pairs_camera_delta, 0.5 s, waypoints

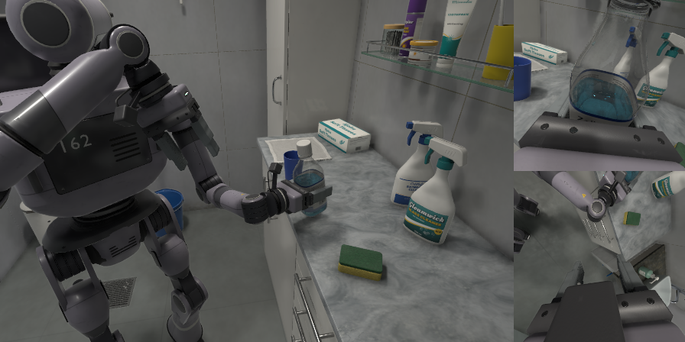R -114 -30 545, 45 77 46, 89 -35 -28, 62. L 170 41 814, 84 -26 47, 53 33 -78, 73. Camera 1398, -3 -87 -49

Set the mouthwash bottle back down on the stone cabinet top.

R: position x=+0 y=+0 z=+0 rotation rx=-0.2 ry=+0.4 rz=+0.1 | L: position x=+71 y=-44 z=+86 rotation rx=-4.1 ry=-17.1 rz=-0.5 grip=-2
